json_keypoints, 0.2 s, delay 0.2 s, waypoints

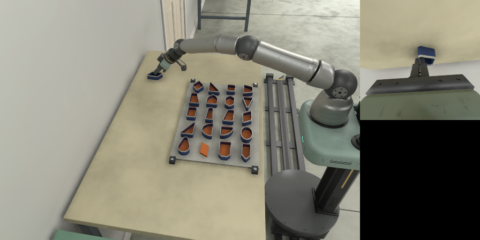R 863 -249 27, 67 -5 -74, 7 100 0, 2. Base. Camera 441 1004 915, 17 -70 -69, -98 -19 -5
{"arm": {"points": [782.6, -242.6, 116.4, 862.2, -259.5, 27.5, 863.8, -237.7, 27.5]}, "base": [0.0, 0.0, 0.000]}

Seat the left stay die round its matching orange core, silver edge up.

{"arm": {"points": [783.1, -243.0, 122.3, 862.4, -258.4, 33.1, 863.7, -238.1, 33.0]}, "base": [0.0, 0.2, 0.000]}
